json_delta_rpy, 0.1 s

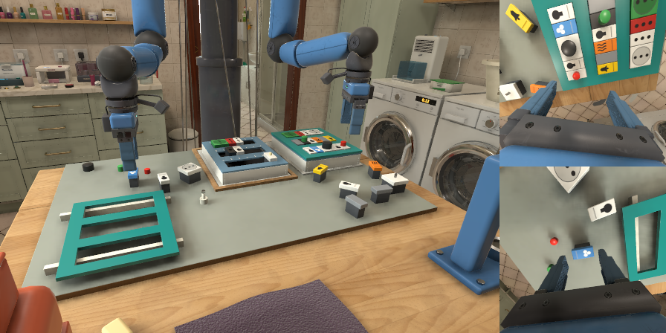R 429 -248 78, 0 0 -100, 99 11 0, 58. L 330 350 123, 0 0 -100, -98 17 0, 94. Base. Camera 1164 -70 386, -90 14 -41, 14 99 2

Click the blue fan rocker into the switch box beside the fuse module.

{"right": {"position": {"x": -0.1, "y": 0.0, "z": -3.0}}}
